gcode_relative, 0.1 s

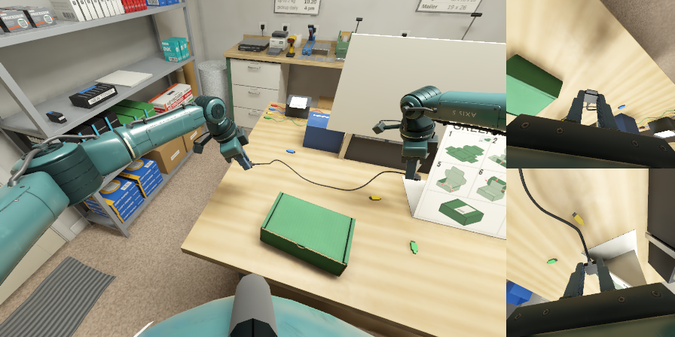R 550 -446 145, -10 -31 -95, 87 -48 7, 23. L 604 23 131, 13 -39 -91, 99 11 9, 23. Base. Head 0 43. Camera 112 0 563, 73 0 -68, 0 -100 0

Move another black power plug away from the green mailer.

T1 G91 G1 X-19.7 Y1.9 Z5.0 A0.0 B1.0 C2.5 S0.0
T2 G91 G1 X11.0 Y5.1 Z12.8 A-0.4 B-2.0 C-4.0 S0.2
